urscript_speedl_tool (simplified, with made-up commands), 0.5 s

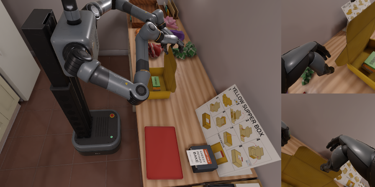R 236 597 827, 38 92 4, 92 -39 9, 62, tips 17 7 124, 27 86 125, 6 86 125, -16 86 121. L 233 710 1021, -4 97 -24, -97 2 25, 36, tips 17 -21 124, 26 -73 125, 6 -73 125, -15 -74 121. Base. Camera 1743, 5 78 62, 100 -6 0

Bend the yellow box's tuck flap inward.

right: speedl(in_tool([0.000, 0.000, 0.000, 0.00, 0.00, 0.00]), a=5)
right: rq_move(89)
right: set_thumb([0.000, 0.000, 0.000])
right: set_index([0.000, 0.000, 0.000])
right: set_middle([0.000, 0.000, 0.000])
right: set_ring([0.000, 0.000, 0.000])
left: speedl(in_tool([0.048, -0.005, -0.028, -0.18, 0.48, -0.49]), a=5)
left: rq_move(161)
left: set_thumb([0.000, 0.000, 0.000])
left: set_index([0.000, 0.000, 0.000])
left: set_middle([0.000, 0.000, 0.000])
left: set_ring([0.000, 0.000, 0.000])
set_base([0.000, 0.000, 0.000])
